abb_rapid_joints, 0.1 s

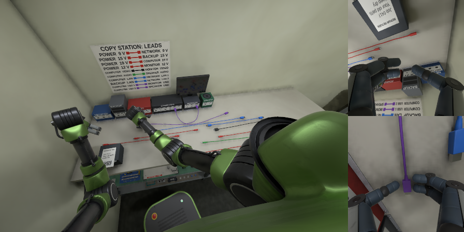R joints -22 35 64 -30 -68 -129, 704 -19 850, 6 3 -100, -91 41 -4, 24, tips 0 -21 129, 12 20 130, -12 20 131. L joints 0 24 118 -22 -103 -135, 609 232 1047, 23 -19 -95, 63 78 0, 20, tips 0 19 129, 12 -18 130, -12 -18 130. Torso joints 600. Base. Head -24 50. Camera 104 -30 1601, 58 -26 -77, -41 -91 0
T_ROB_R: MoveAbsJ [-22.3,34.7,64.4,-29.7,-68.1,-129.2], vmax, fine, tool0;
T_ROB_R: g_MoveTo 24.1;
T_ROB_R: Set_thumb [0.0,-21.0,129.4];
T_ROB_R: Set_index [11.5,20.1,130.2];
T_ROB_R: Set_middle [-11.5,20.2,130.7];
T_ROB_L: MoveAbsJ [-0.3,24.3,117.5,-21.6,-102.5,-134.6], vmax, fine, tool0;
T_ROB_L: g_MoveTo 19.8;
T_ROB_L: Set_thumb [0.0,19.2,129.3];
T_ROB_L: Set_index [11.5,-17.9,130.5];
T_ROB_L: Set_middle [-11.5,-17.7,130.4];
Set_torso [599.8];
Set_base [0.0,0.0,0.0];
Set_head [-24.0,50.1];

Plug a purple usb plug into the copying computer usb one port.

T_ROB_R: MoveAbsJ [-22.5,34.9,63.8,-29.8,-67.9,-129.0], vmax, fine, tool0;
T_ROB_R: g_MoveTo 16.9;
T_ROB_R: Set_thumb [0.0,-16.5,129.4];
T_ROB_R: Set_index [11.5,16.1,130.2];
T_ROB_R: Set_middle [-11.5,15.8,130.6];
T_ROB_L: MoveAbsJ [-0.3,24.4,117.4,-21.6,-102.5,-134.6], vmax, fine, tool0;
T_ROB_L: Set_index [11.5,-18.5,130.7];
T_ROB_L: Set_middle [-11.5,-17.5,130.5];
